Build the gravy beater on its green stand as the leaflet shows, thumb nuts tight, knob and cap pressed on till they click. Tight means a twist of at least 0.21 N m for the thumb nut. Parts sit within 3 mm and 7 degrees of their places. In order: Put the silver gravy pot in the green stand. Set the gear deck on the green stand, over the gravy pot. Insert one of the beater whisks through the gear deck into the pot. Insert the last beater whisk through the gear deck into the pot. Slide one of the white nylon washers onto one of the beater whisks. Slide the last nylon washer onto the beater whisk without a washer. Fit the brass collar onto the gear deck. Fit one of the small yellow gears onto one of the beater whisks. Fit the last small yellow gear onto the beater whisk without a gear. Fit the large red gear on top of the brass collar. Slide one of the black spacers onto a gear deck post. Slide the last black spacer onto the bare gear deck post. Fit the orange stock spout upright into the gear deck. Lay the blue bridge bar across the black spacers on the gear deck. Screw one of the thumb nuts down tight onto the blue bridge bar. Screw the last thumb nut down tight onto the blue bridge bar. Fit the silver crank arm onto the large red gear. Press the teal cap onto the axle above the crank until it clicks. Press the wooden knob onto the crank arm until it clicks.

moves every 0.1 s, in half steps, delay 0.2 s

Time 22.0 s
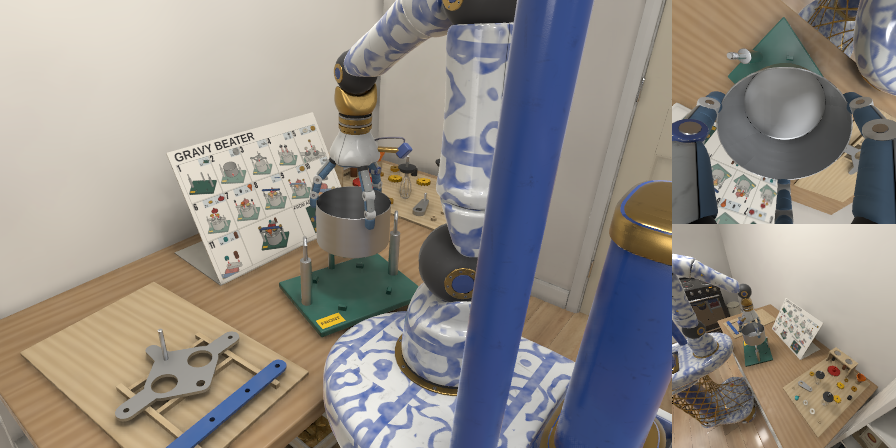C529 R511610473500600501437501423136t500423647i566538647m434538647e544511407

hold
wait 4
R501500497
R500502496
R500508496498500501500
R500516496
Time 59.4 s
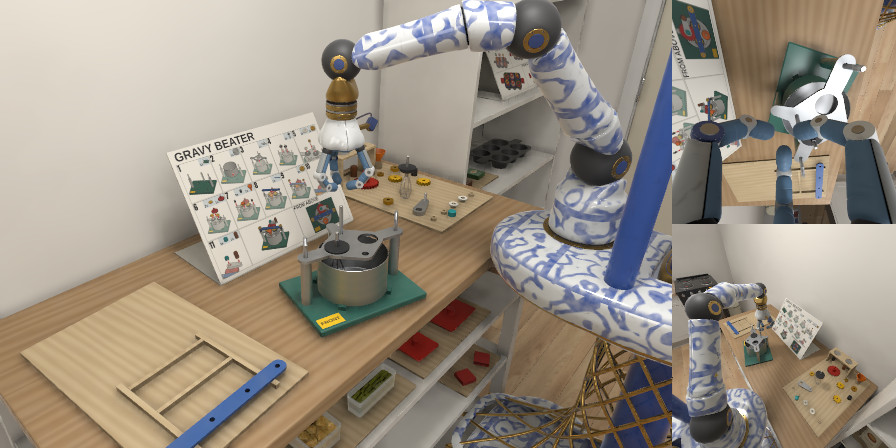C529 R505610494500600499525500403024t500480632i517510632m483510632e584531482

R534508598500528500500
R540506596502528499500
R545506596502528499500
R548508594500528500500
R549508592500526500500e506494524
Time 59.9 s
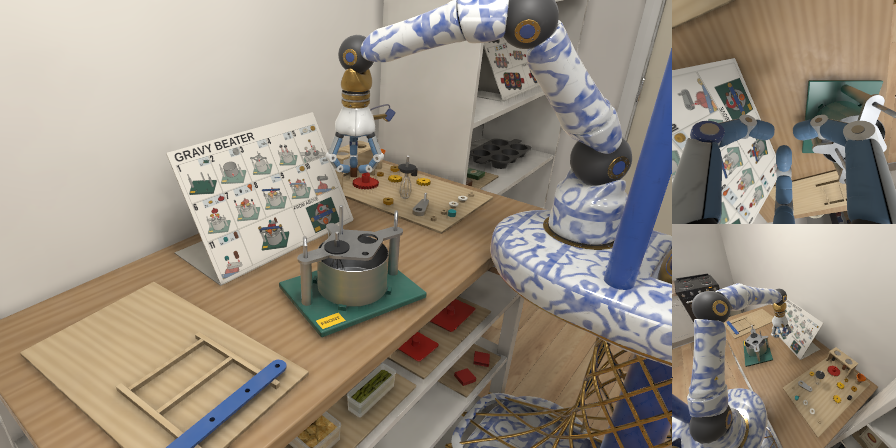C529 R513612522500600500498500400024t500480632i517510632m483510632e586528490

R552506593502528499500
R554506589502528499500
R557506590502528499500
R559508589502526499500
R556510588500526500500e495506530
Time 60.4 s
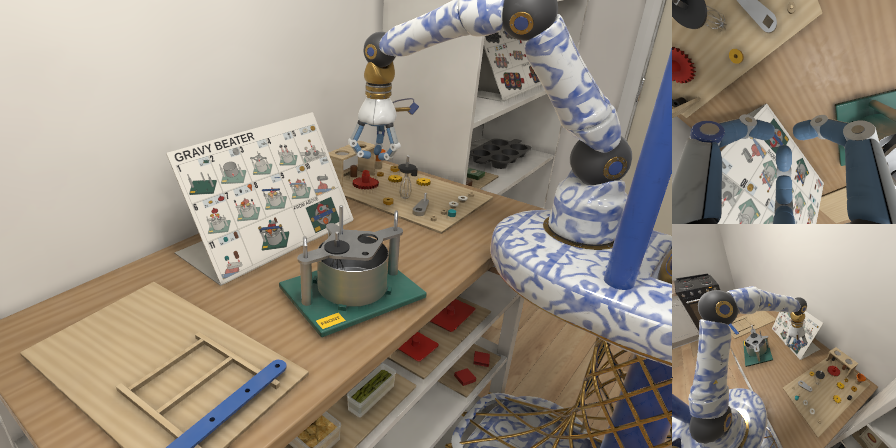C529 R527614548500600500471500404024t500480632i517510632m483510632e588526499

R556512588500528500500
R555514586502528499500
R555518582502526499500
R548522574500522500500
R532524551500514500500
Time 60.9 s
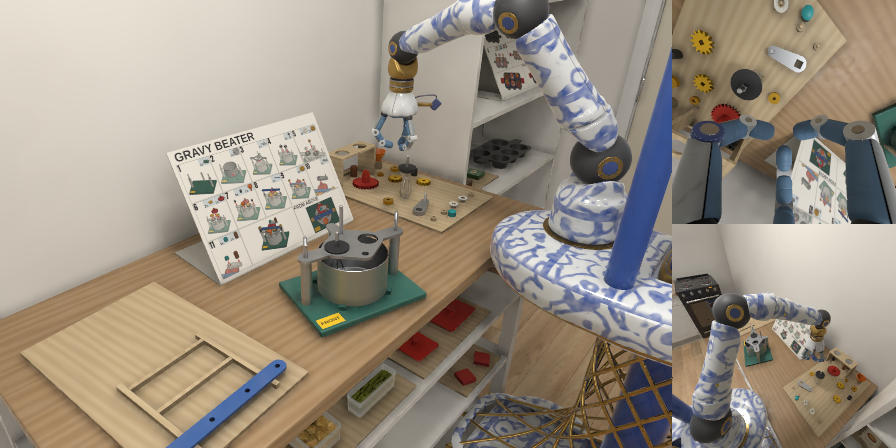C529 R543617572500600500447500415024t500480632i517510632m483510632e587527508

R515524524502508499500e485514510
R506516508
R502506504
hold
R500500500
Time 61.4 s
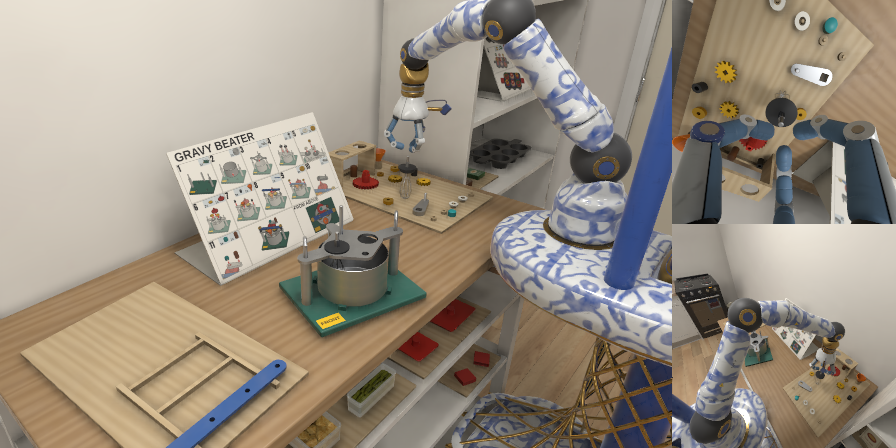C529 R551623584500600500437500422024t500480632i517510632m483510632e584531515

hold
hold
hold
R501518502
R502534504
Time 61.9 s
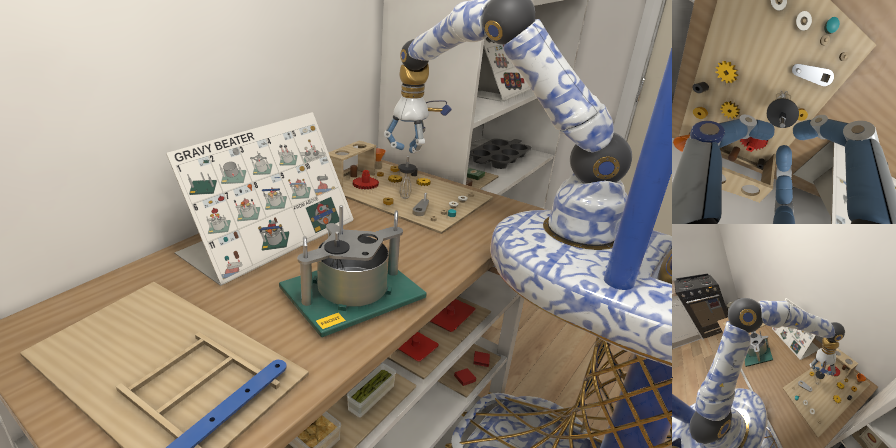C529 R551623584500600500437500422024t500480632i517510632m483510632e584531515

R501538502
R500534500
R500518500
R500504500
hold
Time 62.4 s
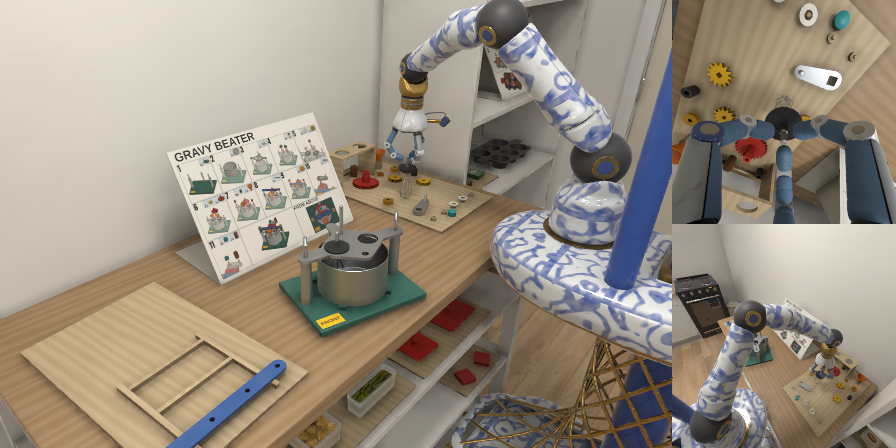C529 R551631584500600500437500422024t500480632i517510632m483510632e582533517

hold
R500500500t500505500i496498500m504498500
hold
Rt500505500i496498500
Rt500504500i496498500m504498500
Rt500504500i496498500m504498500
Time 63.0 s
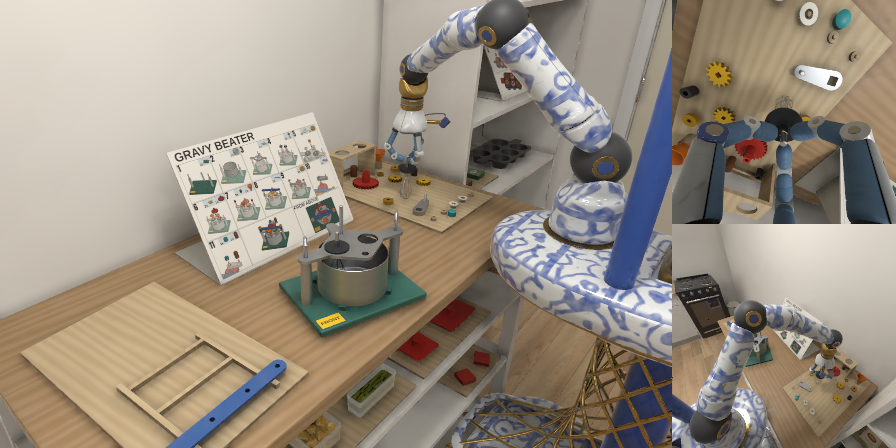C529 R551632584500600500437500422016t500484632i514508632m486508632e582533517

Rt500504500i496498500m504498500
Rt500504500i496497500m504497500
Rt500504500i496497500m504497500
Rt500499500i499500500m500499500
Rt500502498i496498497m503498497
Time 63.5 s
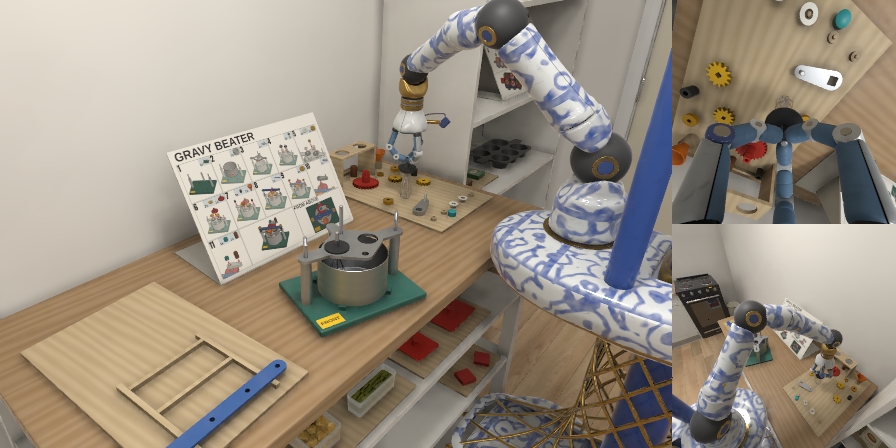C529 R551632584500600500437500422004t500490633i509505633m491505633e582533517

Rt500506495i492496493m507496493
Rt500508494i490494491m510495491
Rt500507495m510495493
Rt500506496i491495493m509495494
hold
hold
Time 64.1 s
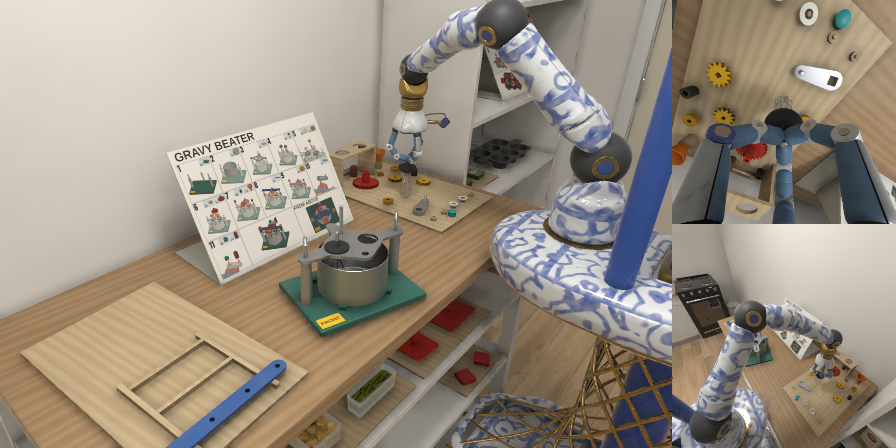C529 R551632584500600500437500422002t500491631i508504631m492505631e582533517

R500480496
R496462488500496500500
R488458461500484500500
R478464430500472500500e525470453
R475468411500466500500e528470446
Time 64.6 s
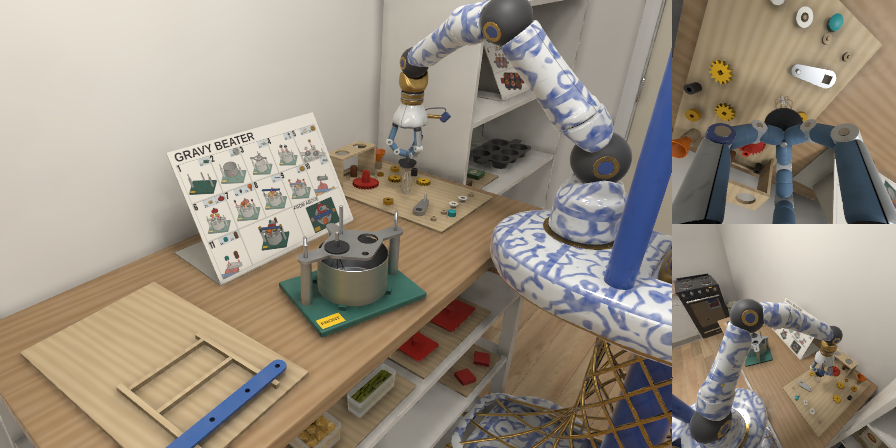C529 R551626582500600500439500420002t500491631i508504631m492505631e584532516

R473468406499464498500
R473470406499464498500
R470470405500464500500
R470468405498464501500
R472470406497464499500
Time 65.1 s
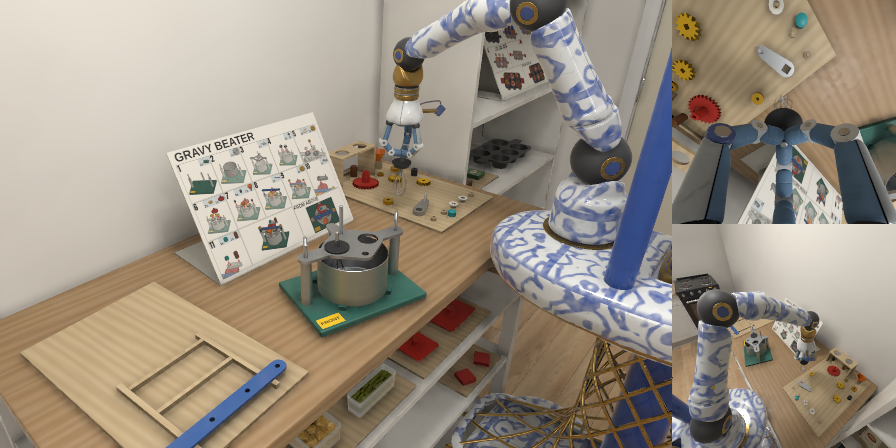C529 R543618557500600501469501405002t500491631i508504631m492505631e593523503

R472472406499464498500e523488472
R471470402499464498500e521490471
R473470406498464501500e518492479
R472472406498464501500
R472472404499464498500
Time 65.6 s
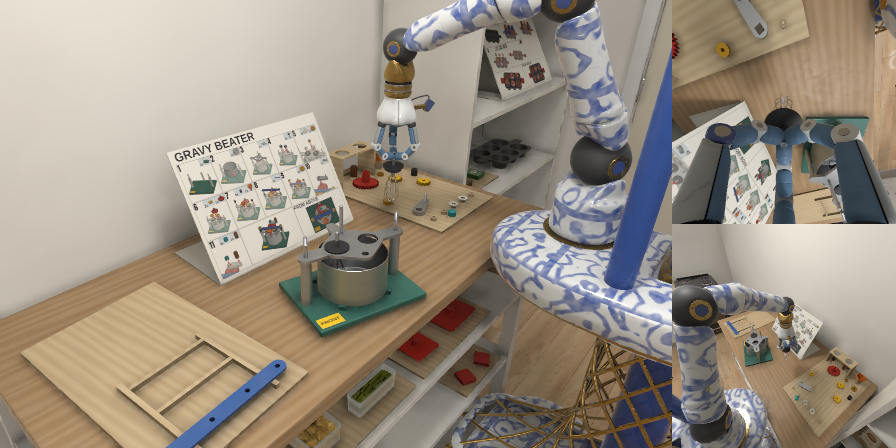C529 R535609531500600501503501400002t500491631i508504631m492505631e602518494

R469472403499462498500
R470474405498462501500
R472474406498464501500
R473474403500464500500
R472478406500464500500
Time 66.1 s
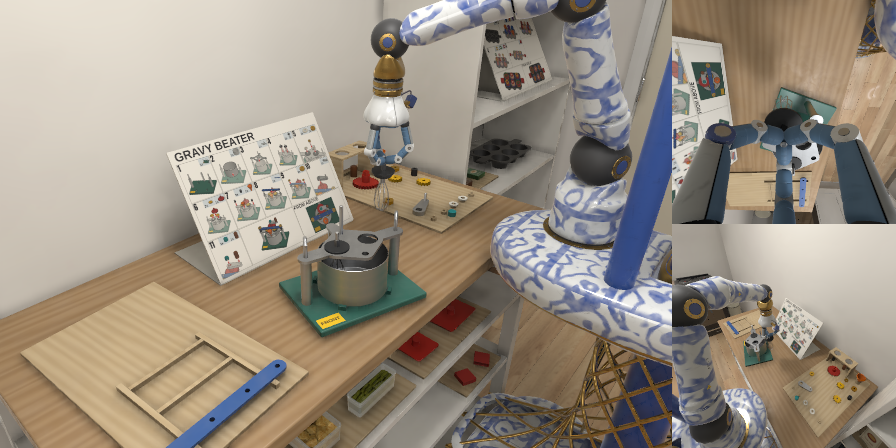C529 R526602504500600500539501408002t500491631i508504631m492505631e604518489

R471482407497464499500e480514470
R475490418497468499500e480516470
R483502443498478501500
R493512470498488501500
R496510488
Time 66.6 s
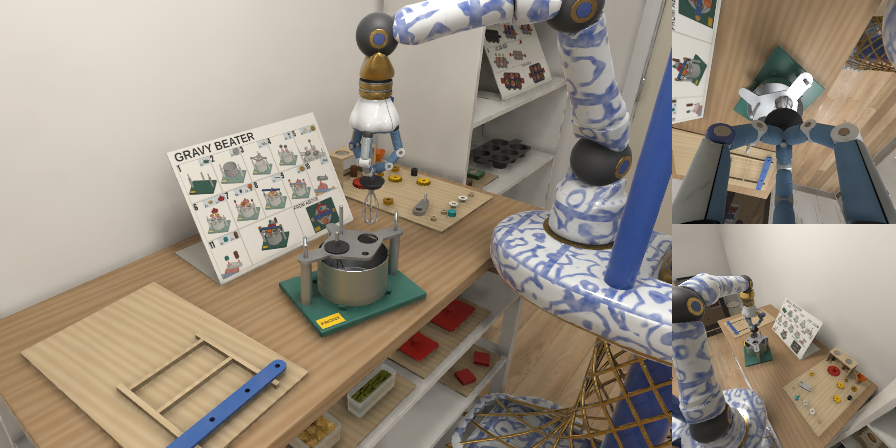C529 R519597479500600500566500425002t500491631i508504631m492505631e600521482

R498504496
hold
R500500500
R500500500
hold
hold
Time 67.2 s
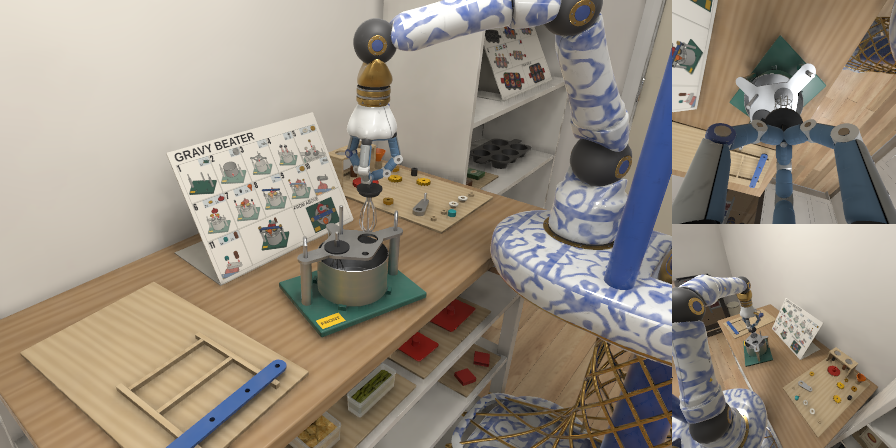C529 R518599477500600500568500427002t500491631i508504631m492505631e598522481

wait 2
R503520501500506500500
R503542501500512500500
R500558500500510500500
R498566501
R499572503
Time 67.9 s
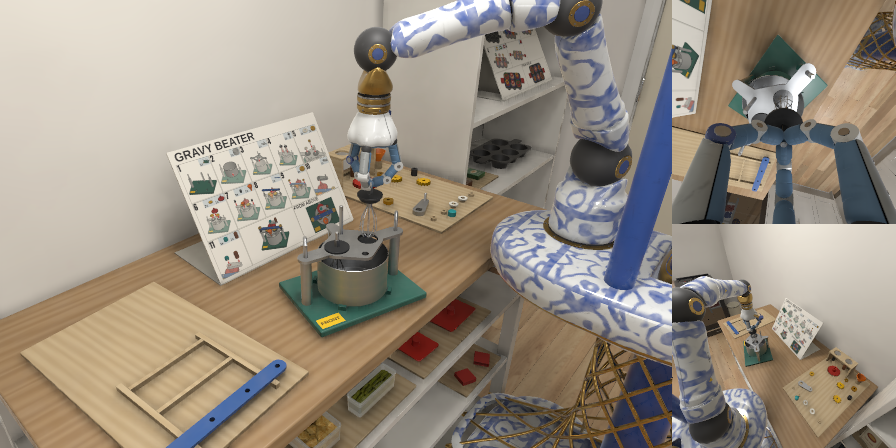C529 R518604477500600500565500424002t500491631i508504631m492505631e598522480

R501572502
R500558500e484512486
R500538500
R500524500
R501516502
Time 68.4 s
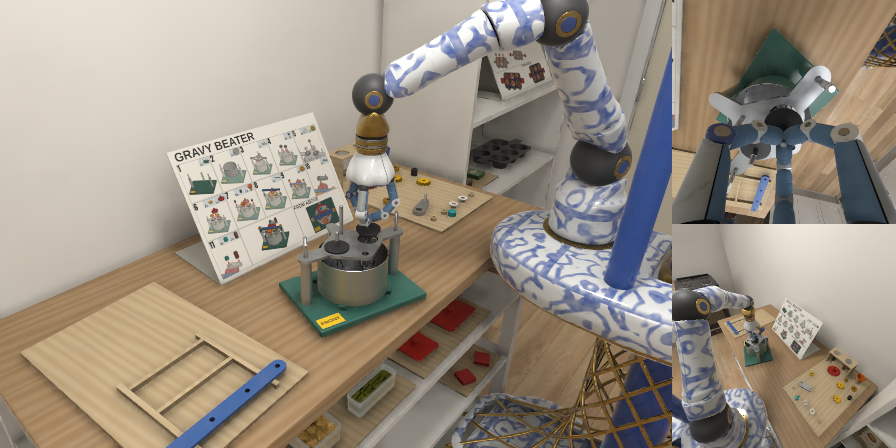C529 R518623477501600500564499423002t500491631i508504631m492505631e592526478

R501508502
R500502500
hold
hold
R500502500t500503498i496497497m505497497
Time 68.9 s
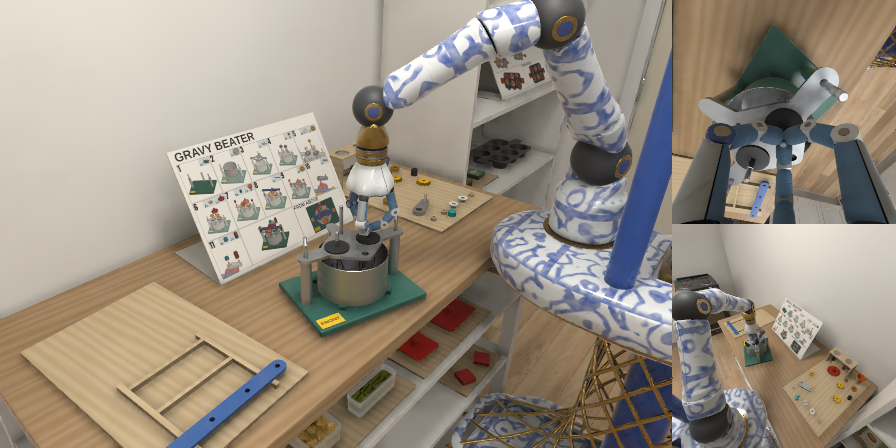C529 R518627477500600500564500423002t500491631i508504631m492505631e591527477

Rt500500499i499500500m501500500
Rt500499500i501500500m499500500
R500498500t500498500i501501500m498501500
R500480500t500498500i502501500m498501500
R501462502t500497500i502502500m498501500
R505452509500502500500t500492500i508505500m493504500
R508454523500506500500t500487501i512507501m488507501
R514478556500514500500t500488501i511506501m489507501
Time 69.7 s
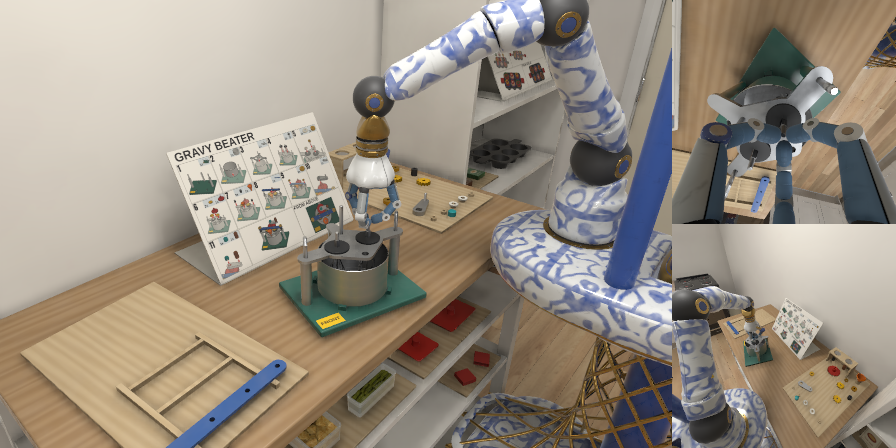C529 R518621477500600500564500423009t500487631i511506632m489506632e593525478

R523502585500520500500
R529516598500522500500e510492524
R532522598502524499500i502501500
R534524593502524499500m499500500
R538526593500524500500
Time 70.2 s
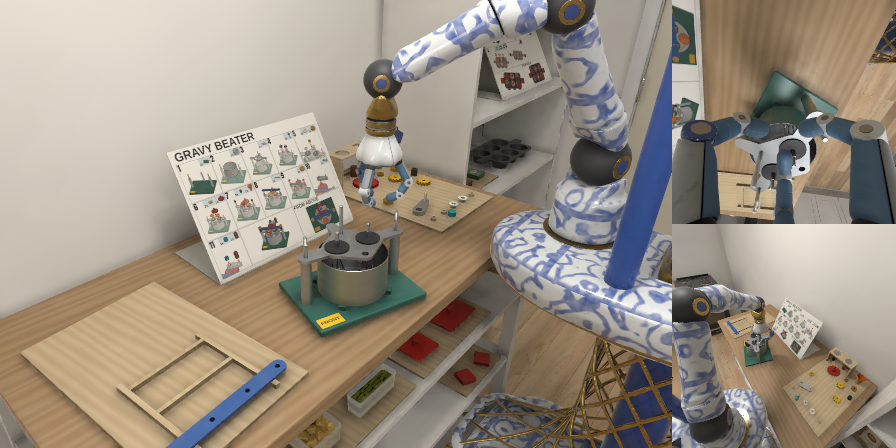C529 R524619497500600500550500413037t500473632i523513633m477514633e597522484

R545526594500526500500
R552524588502526499500
R557526585502524499500e506494520
R559526582502524499500e503496519
R560526579502524499500e503498523
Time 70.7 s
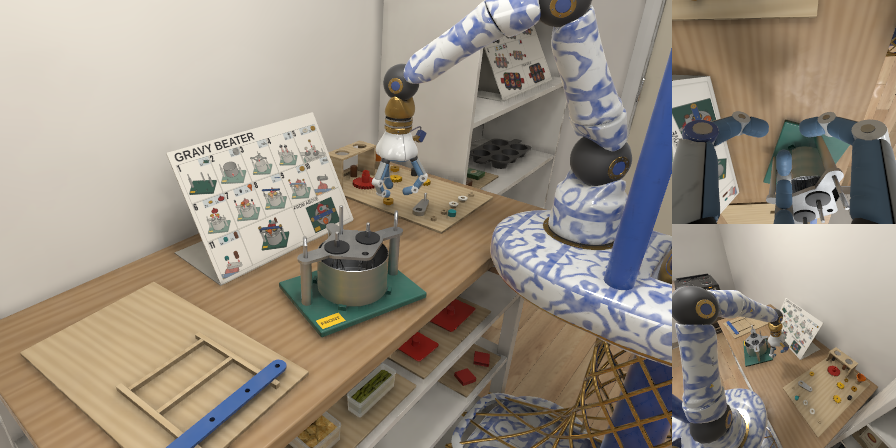C529 R537626522500600500528500404038t500473632i524513633m477513633e599520492

R564526577500524500500e504498525
R567526575500524500500e502500526
R569526574502524499500e499500528
R571524573502524499500e497502529
R570524572502524499500
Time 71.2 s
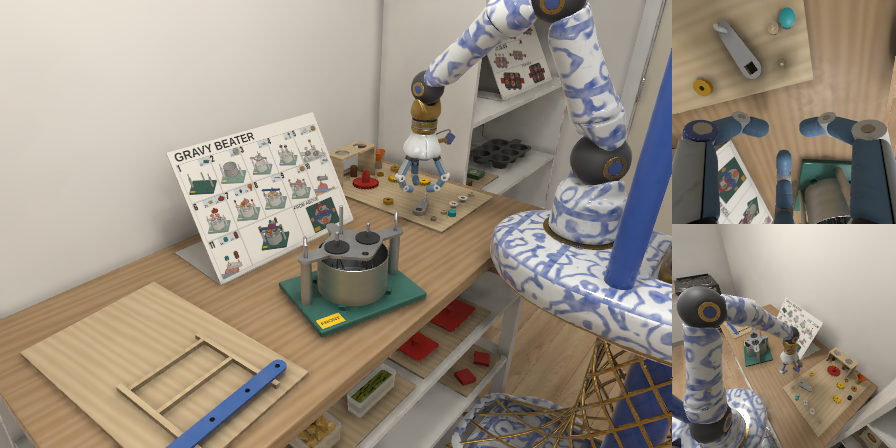C529 R555634544499600499505499400038t500473632i524513633m477513633e600519499

R572526571502524499500
R573528572502524499500
R572528571502524499500
R572528571502524499500e484518547
R568528568502522499500e484520547
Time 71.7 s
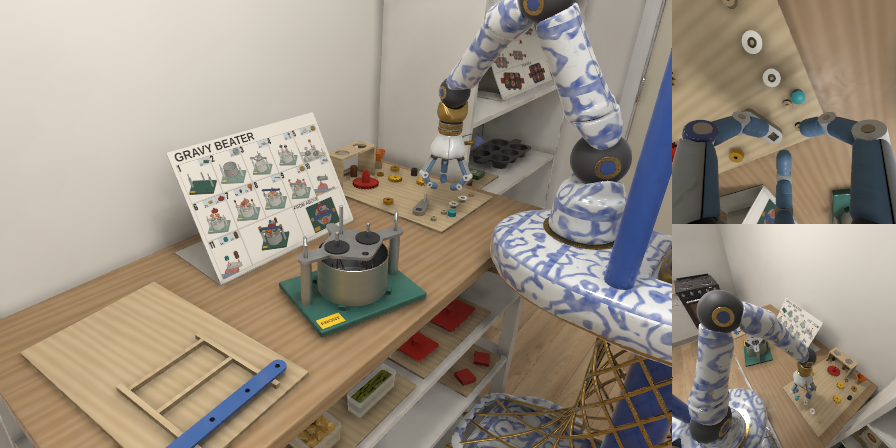C529 R575641564500600500482500402038t500473632i524513633m477513633e599521509

R562528560502520499500
R543524543500514500500
R527520524500508500500e504508534
R512512510502504499500e508502519
R505504504
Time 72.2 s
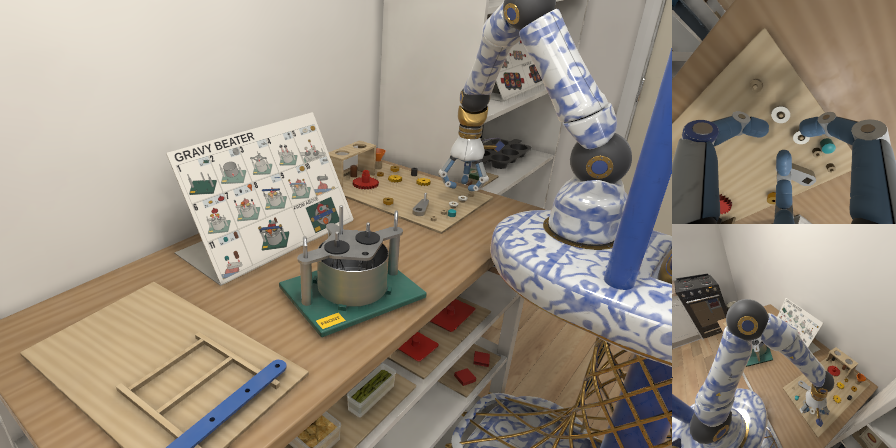C529 R590649579500600499465499406038t500473632i524513633m477513633e596526523

hold
hold
R500500500
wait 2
R500518500
R499534498e502512529
R498538501e509512534
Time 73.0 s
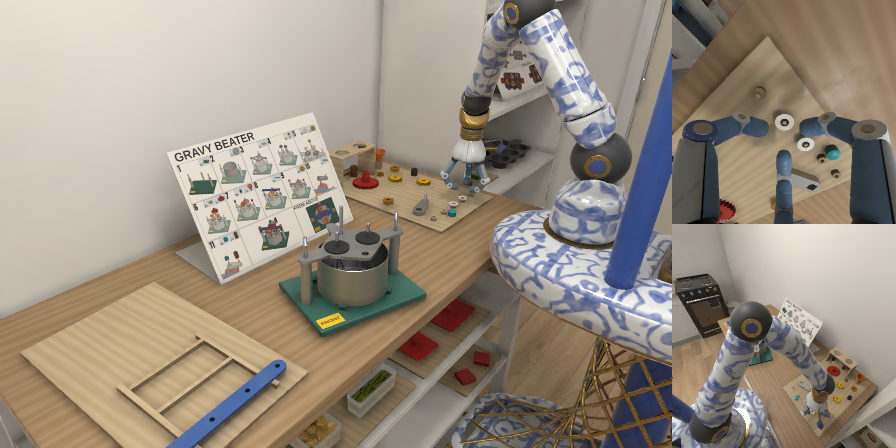C529 R592650580500600500464500407038t500473632i524513633m477513633e597526526

R500532500e507510530
R500518500
hold
hold
hold
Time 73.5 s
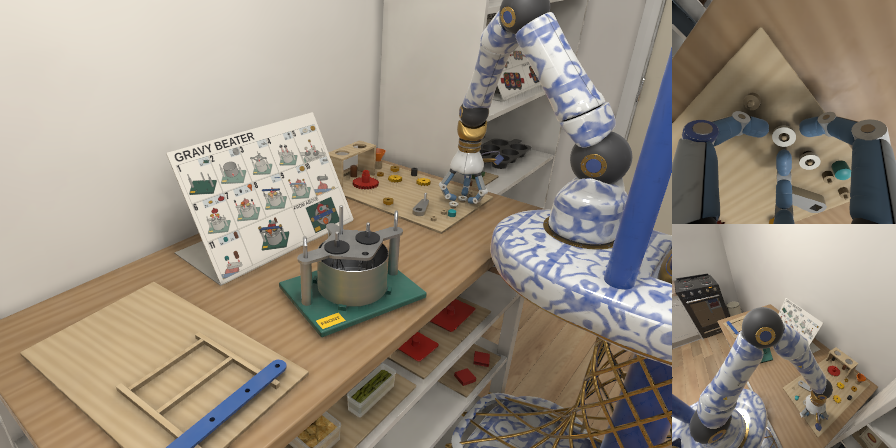C529 R591659579500600500464500407038t500473632i524513633m477513633e597529533

hold
Rt500503500i497499500m503498500
Rt500505500i495497500m504497500
Rt500505500m504497500
Ri495497500m505498500
Rt500503500i495497500m505498500
Rt500503500i495497500m505498500
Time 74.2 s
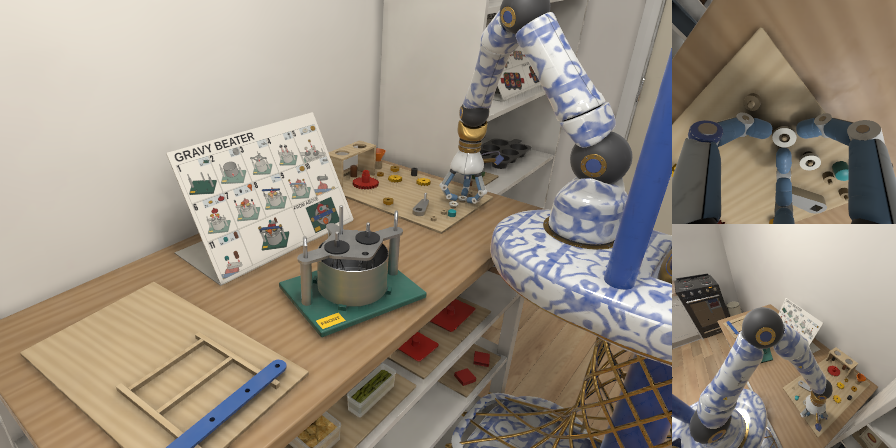C529 R591658580500600500464500407029t500478632i520511633m480511633e597529533

Rt500503500i495497500m504497500
Rt500499500i499499499m501499499
Rt500502498i495497496m505497496
Rt500506496i491495493m509495493
Rt500508495i490494493m510494493
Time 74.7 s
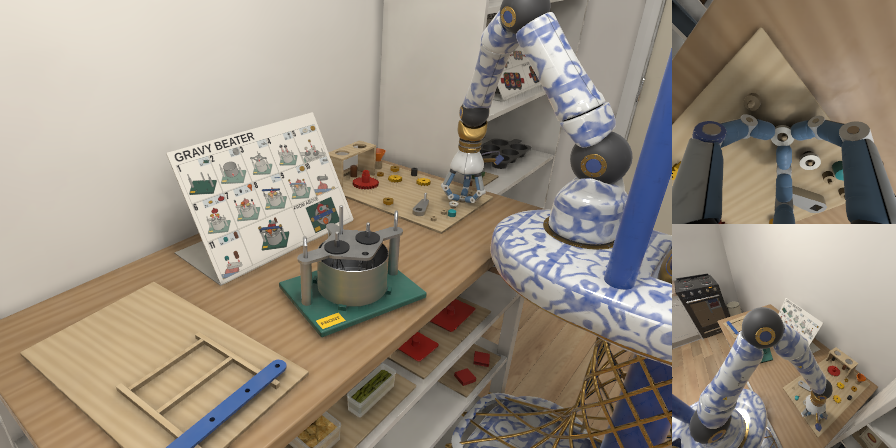C529 R591658579500600500464500407021t500480633i515508634m485509633e597529533

Rt500506496i493496495m508496495
Ri493496495m508496495
Rt500507496i492495495m508495495
hold
R500496500
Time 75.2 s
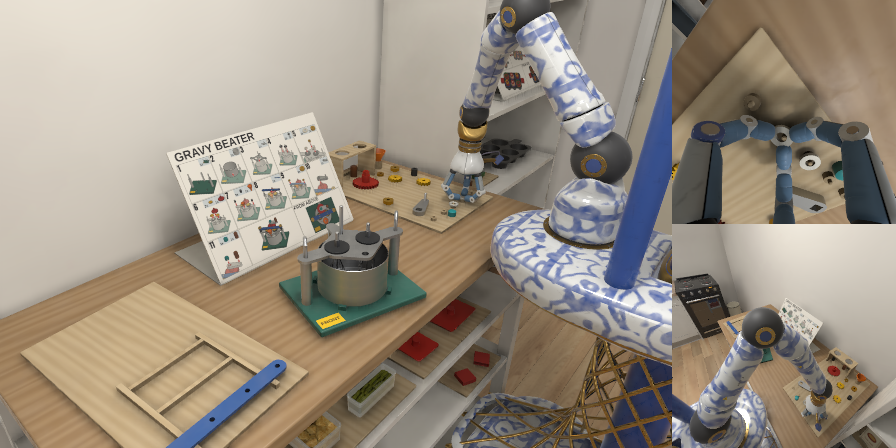C529 R591658579500600500464500407018t500481632i513508631m486508631e597529533

R499480498
R495462491500498500500
R476456468500492500500
R453458441500484500500
R443462426499478498500t500508495i493495496
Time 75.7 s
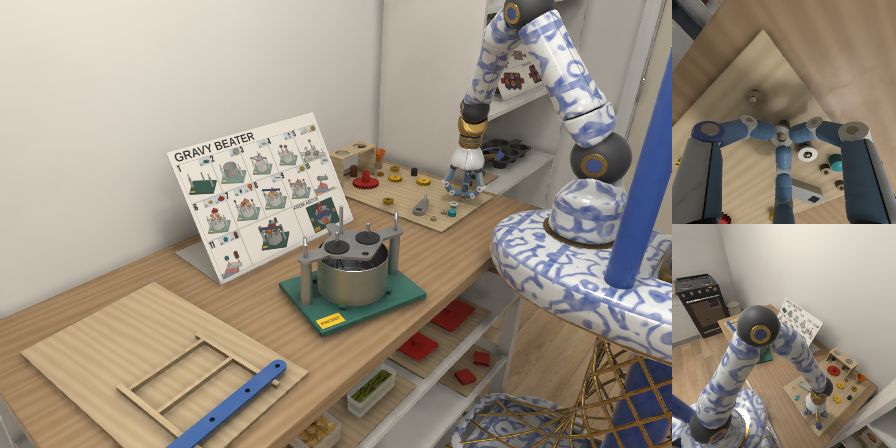C529 R591654579500600500464500407017t500480632i513507631m486507631e599526529

R440462421497476499500
R440460421498476501500
R440460421498476501500e521482446
R437462420500476500500
R437462420499478498500
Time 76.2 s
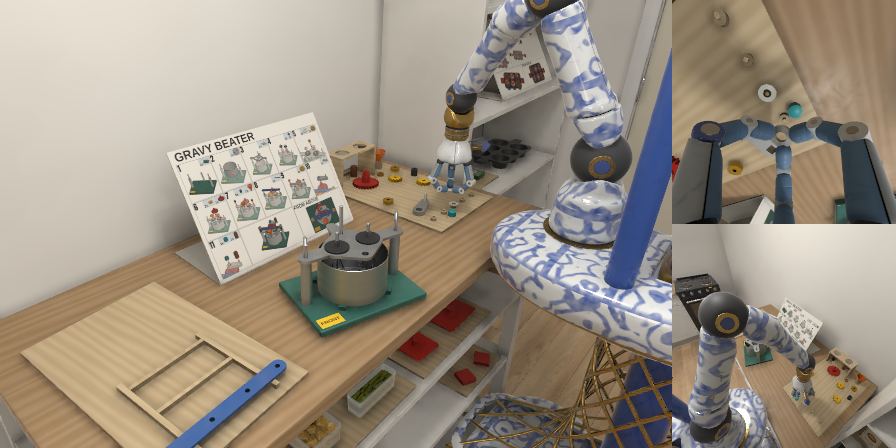C529 R576643559500600500483500401017t500481632i513507631m486507631e604519513

R439462419497478499500
R440462421498476501500
R437462420498476501500
R439464419498476501500t500508494i494495496
R438464422498478501500
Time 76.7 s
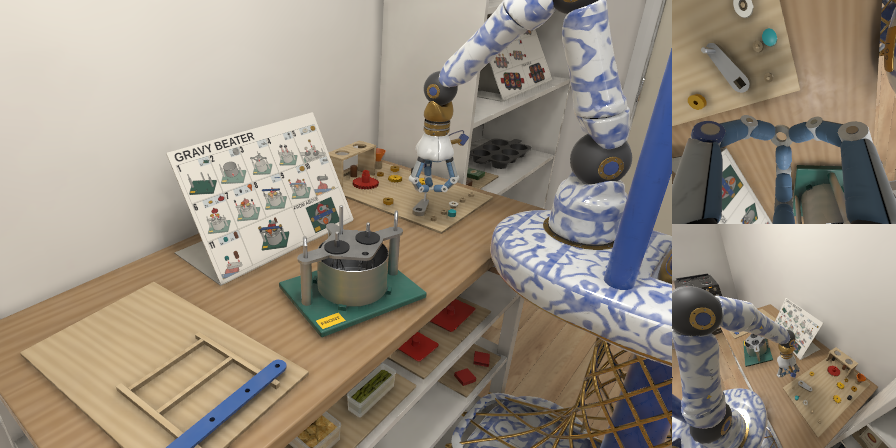C529 R558632537500600501506501400017t500481632i513507631m486507631e609515502

R437462420498478501500
R439464419498476501500
R439464419498476501500e480508475
R437466420498476501500
R436466418498476501500
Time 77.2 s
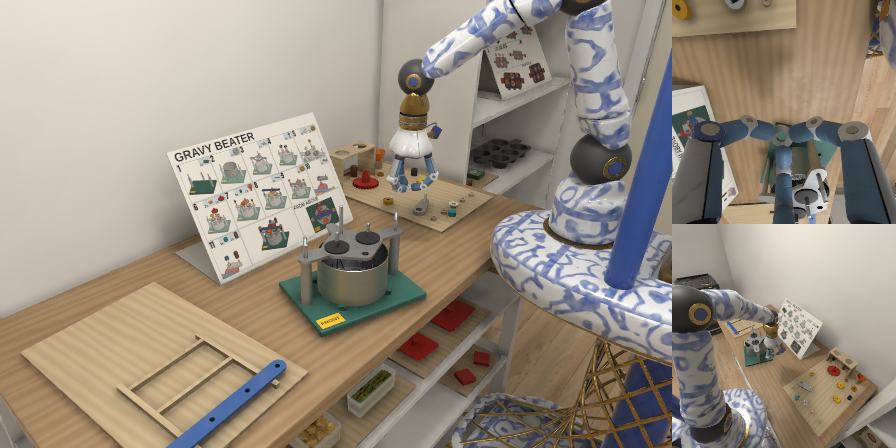C529 R541622515500600501528501404017t500481632i513507631m486507631e608516497

R439468419498476501500
R439470419498476501500
R436474418500476500500t500508493i494495497m507495495
R435478417500476500500
R434484415498476501500e450534466
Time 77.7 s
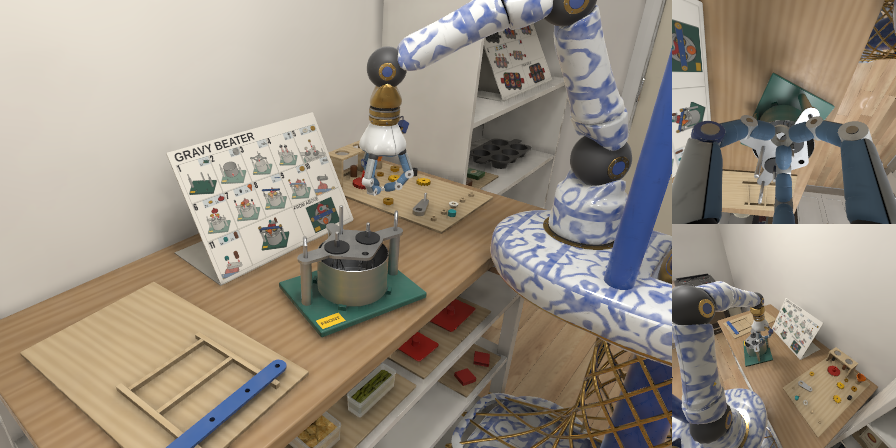C529 R523612493500600500550500413017t500481632i513507631m486507631e599520490

R439492419498476501500
R444514428498478501500
R454538443499482503500
R474544468
R493536490
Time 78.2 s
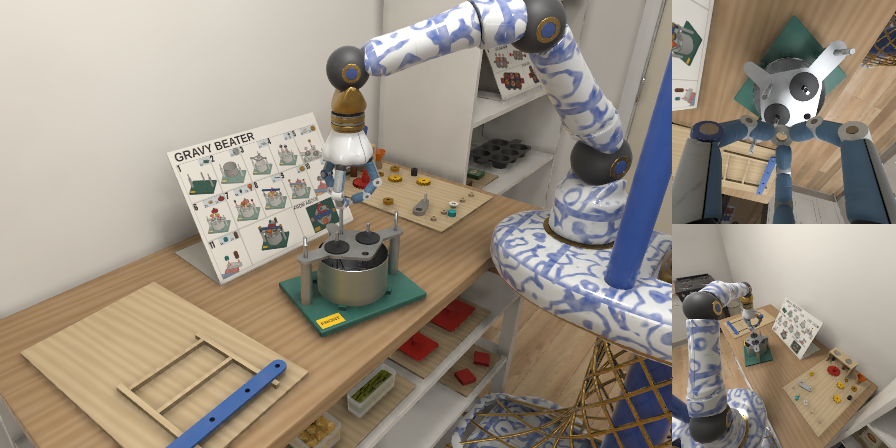C529 R506610470501600500568500427018t500480632i514507632m486507631e584530481

R500522500498500501500
R501510502t500509494i494494496m506495496
hold
hold
hold
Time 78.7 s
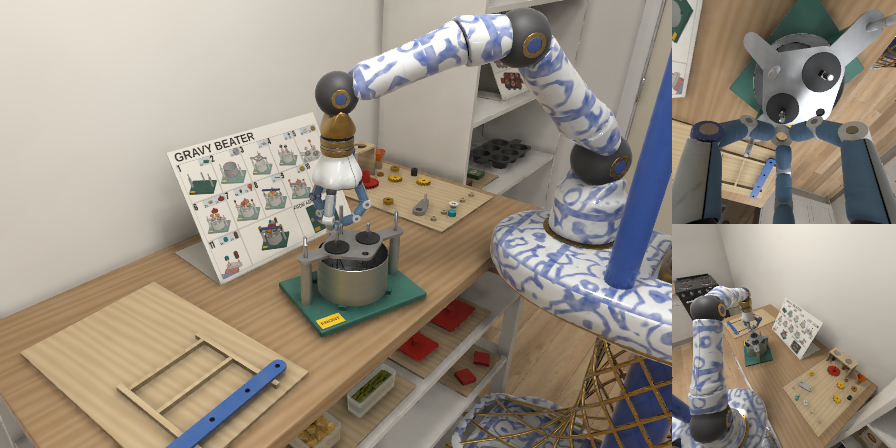C529 R502618466500600500571500429018t500480632i514507632m486507631e580535479

hold
R500504504504500503500
R502508508507500505500
R504514507508500507500
R503516505508500507500
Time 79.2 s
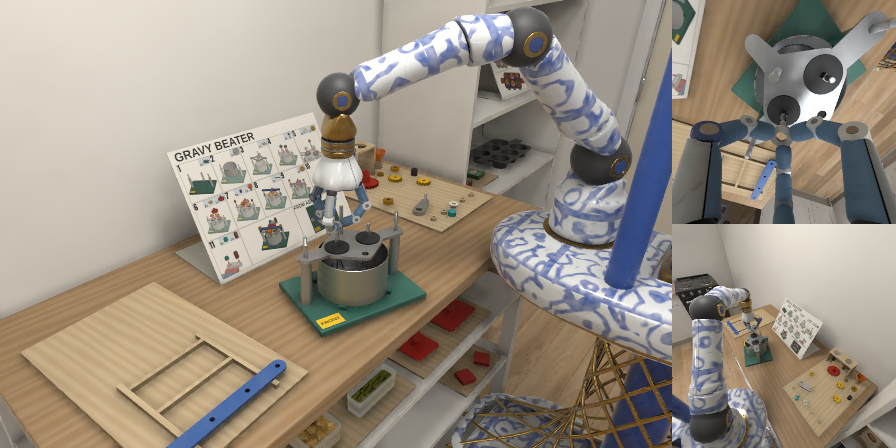C529 R502619467499600502571502430018t500480632i514507632m486507631e580534479

R502518504506500503500
R501518502
R500520500
R500522500
R500518500
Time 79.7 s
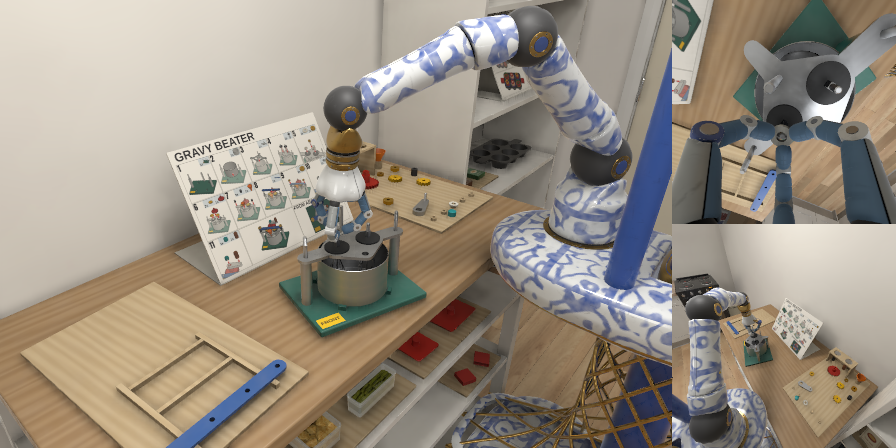C529 R503624468495600507571508430018t500480632i514507632m486507631e582534477

R500512500
R503510501
R503508501
R500504500
hold
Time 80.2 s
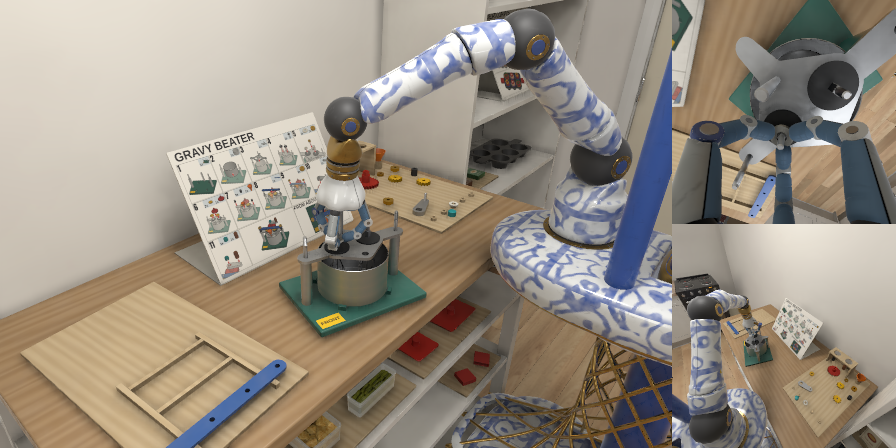C529 R503628468495600507571508430018t500480632i514507632m486507631e580535477

hold
R500508500
R500516500
hold
R500502500t500509493i495493496m505495497
hold
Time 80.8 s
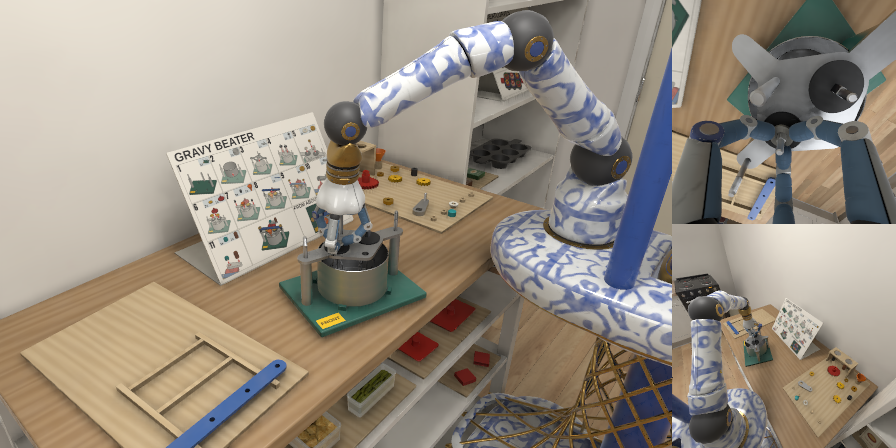C529 R503630468495600507571508430018t500480632i514507632m486507631e580536477

hold
Rt500507495i496495497m504496498
R500502500t500502498i498498499m502499499
Rt500499500i500501500m499500500
R500496500t500499500i501501500m499501500
R500480500t500498500i502501500m498501500e509494495
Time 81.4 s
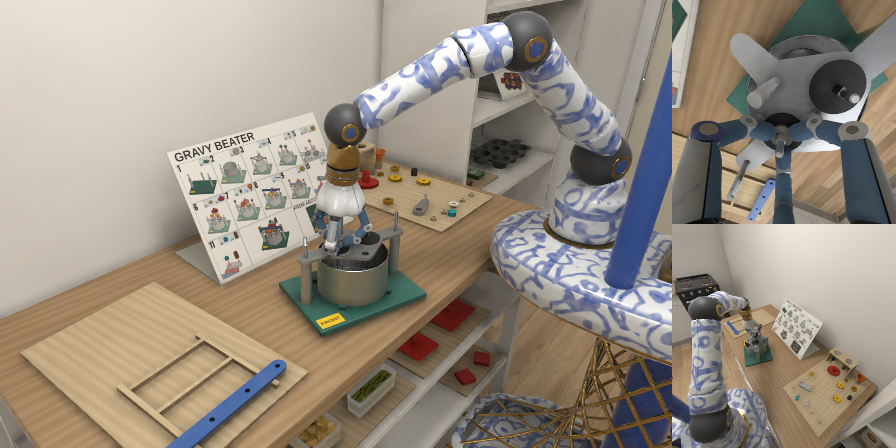C529 R503630468495600507571508430018t500480632i514507632m486507632e580536477

R501460502t500497500i502501500m498502500e514490497
R501446502t500494500i507504500m494504500
R501438502i508505501m493505501
R503424505t500497501
R507416517500504500500
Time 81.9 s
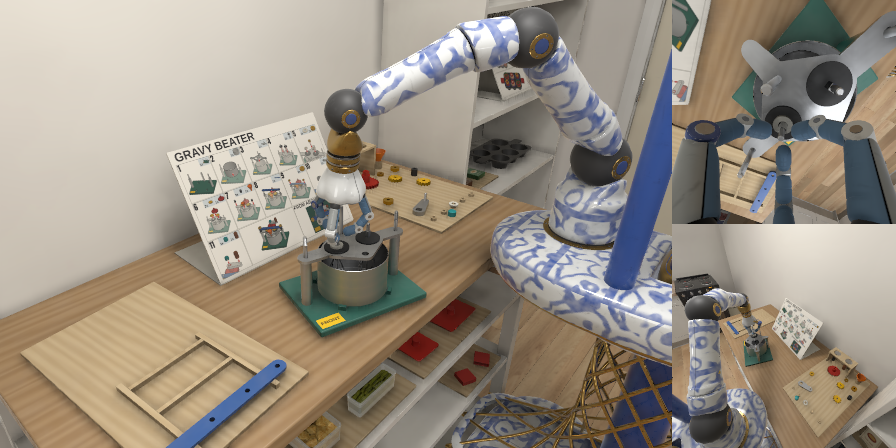C529 R503623468495600507571508430026t500476632i517509632m483510632e582534477

R519442553498514501500
R529478589497524499500i500501500
R536506601497526499500
R536524601497526499500e524478528
R540532596497526499500m499500500
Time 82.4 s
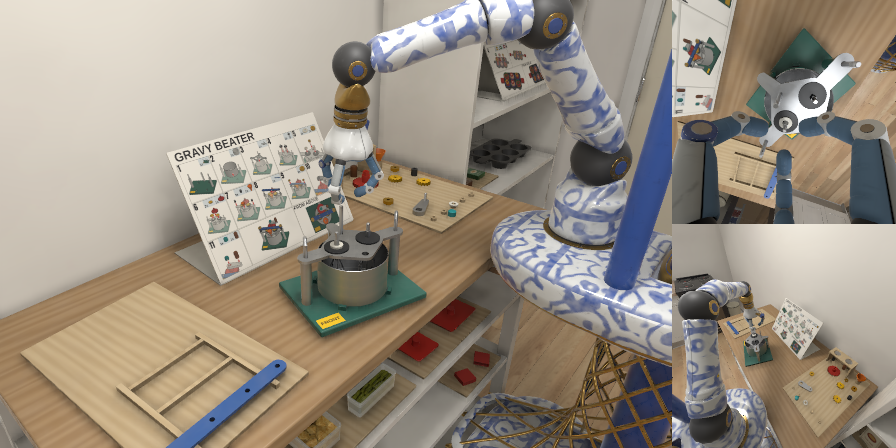C529 R507607479495600506563508423037t500473633i523513633m477513632e589527483

R544534595497526499500
R551534591500528500500
R555534586500528500500
R561534585497526499500
R565536583497526499500
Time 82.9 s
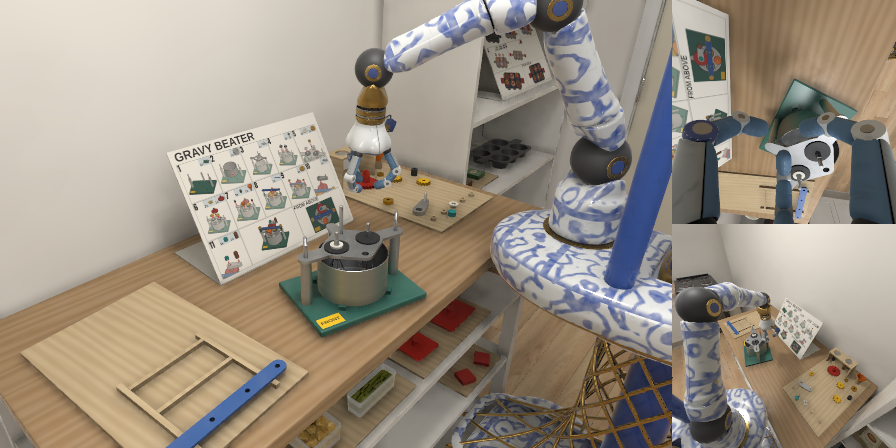C529 R519616506496600505541506409038t500473633i523513633m477513633e596521492

R567536580499526498500e517492516
R568534577499526498500
R572536575499526498500
R574536576499526498500
R574534571499526498500
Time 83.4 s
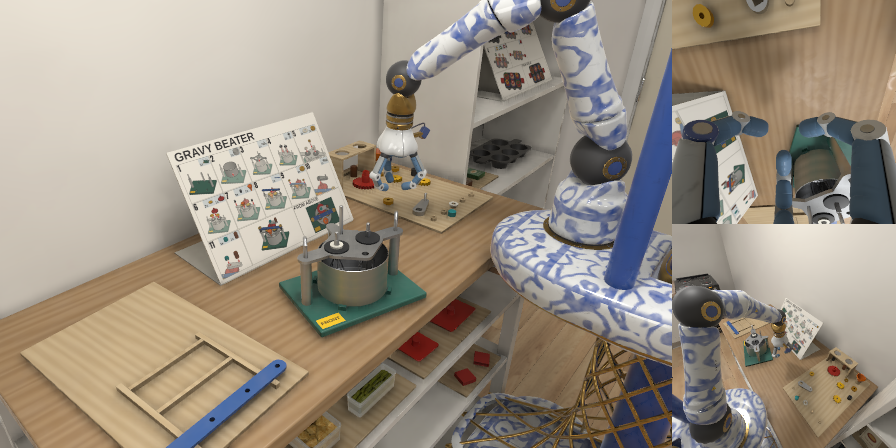C529 R537626528497600503517503402038t500473633i523513633m476513633e601518498

R576536571499526498500
R576536570499526498500
R576536571499526498500
R578536570500526500500e491508530
R578536570500526500500
